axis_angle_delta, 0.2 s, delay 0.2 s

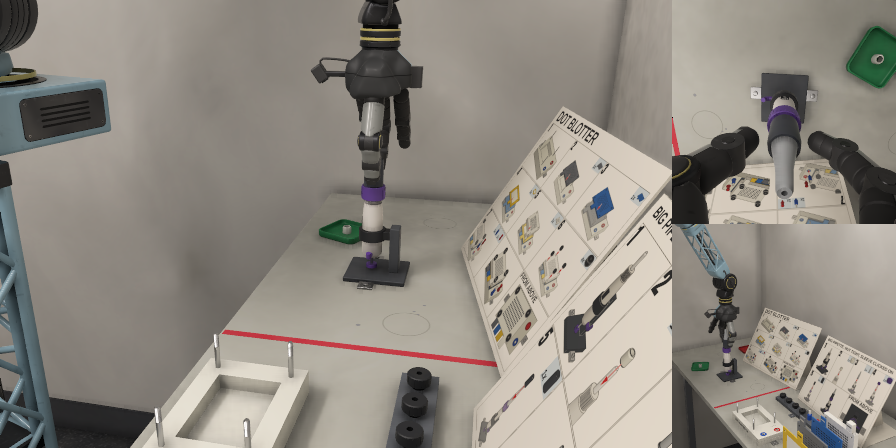R 365 -482 1008, 0 1 -100, 96 27 0, 47, tips 0 -36 176, 30 125 156, 0 34 178, -30 124 158. Base. Camera -500 -879 1250, 83 45 -34, 48 -88 0

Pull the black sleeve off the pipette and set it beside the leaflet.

position: -0.1 0.3 0.1; gripper: 2.5; thumb: 0.0 1.2 0.0; index: 0.0 0.0 0.0; middle: 0.0 -1.2 0.0; ring: 0.0 0.2 -0.1
base: 0.0 0.0 0.0
